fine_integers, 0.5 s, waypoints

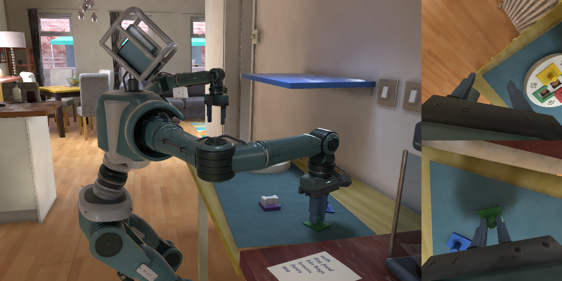R 402 -530 37, 0 0 -100, -98 -22 0, 20. L 442 234 160, 0 0 -100, 42 -91 0, 70. Base. Camera -191 -1193 459, 38 89 -24, 92 -39 0
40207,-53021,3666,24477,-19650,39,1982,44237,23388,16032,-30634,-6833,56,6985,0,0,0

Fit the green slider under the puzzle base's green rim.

40428,-51608,5579,24682,-19385,30,993,44237,23387,16033,-30634,-6833,56,6985,-10,14,-1
